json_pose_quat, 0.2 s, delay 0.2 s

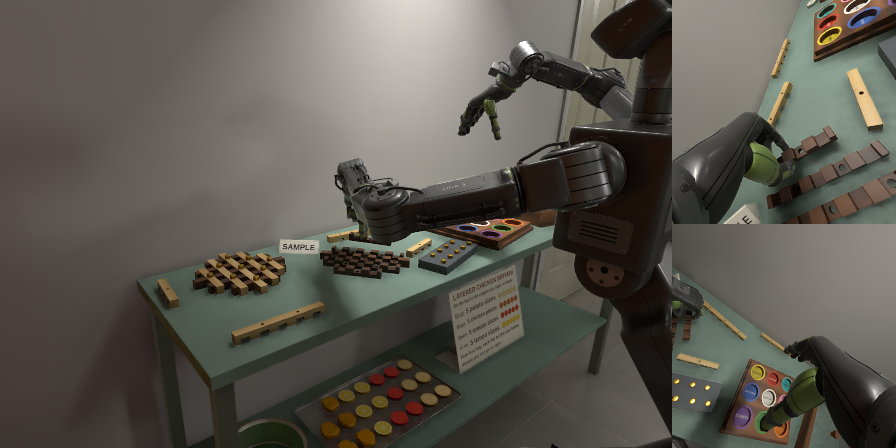R 463 -104 328, 1 0 -100, 100 0 1, 96, tips 15 -12 123, 21 106 124, 4 106 125, -13 107 122, -28 104 102. L 607 191 54, 0 1 -100, -63 78 0, 6, tips 15 -32 124, 15 -61 125, 7 -45 63, -10 -43 56, -22 -42 51. Base. Camera -297 968 484, 76 -57 -32, -60 -80 0
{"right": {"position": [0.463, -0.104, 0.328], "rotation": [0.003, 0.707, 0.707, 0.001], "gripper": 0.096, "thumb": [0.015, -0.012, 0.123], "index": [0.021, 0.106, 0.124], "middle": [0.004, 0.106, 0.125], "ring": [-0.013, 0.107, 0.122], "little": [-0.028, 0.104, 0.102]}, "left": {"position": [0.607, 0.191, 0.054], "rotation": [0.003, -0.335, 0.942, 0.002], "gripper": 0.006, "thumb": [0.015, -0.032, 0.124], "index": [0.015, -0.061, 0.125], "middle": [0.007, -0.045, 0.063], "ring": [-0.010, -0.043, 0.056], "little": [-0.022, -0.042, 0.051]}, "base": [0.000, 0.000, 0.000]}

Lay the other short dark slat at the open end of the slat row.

{"right": {"position": [0.463, -0.103, 0.328]}, "left": {"position": [0.607, 0.189, 0.042], "rotation": [-0.001, -0.339, 0.941, -0.001], "gripper": 0.000, "thumb": [0.016, -0.039, 0.122], "index": [0.016, -0.055, 0.123], "ring": [-0.011, -0.044, 0.055], "little": [-0.021, -0.041, 0.052]}}
